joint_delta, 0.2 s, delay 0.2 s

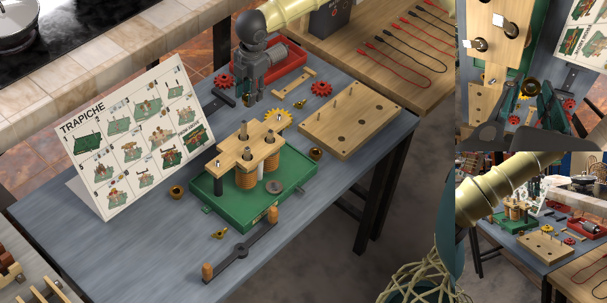R joints 118 15 64 89 -62 -74 -18, 768 76 194, 1 0 -100, 99 -14 1, 37. Torso joints 581. Base. Camera 43 1128 1407, 40 -52 -75, -80 -61 0

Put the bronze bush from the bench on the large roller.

R531448538488538473544490
